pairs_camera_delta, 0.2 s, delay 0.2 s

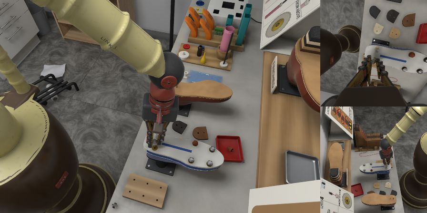R -15 102 722, -10 66 75, 99 10 5, 14. Camera 854, -1 -59 -81

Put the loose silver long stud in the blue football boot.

position x=-1 y=+14 z=+1 rotation rx=-0.3 ry=+0.2 rz=+0.5 grip=-14
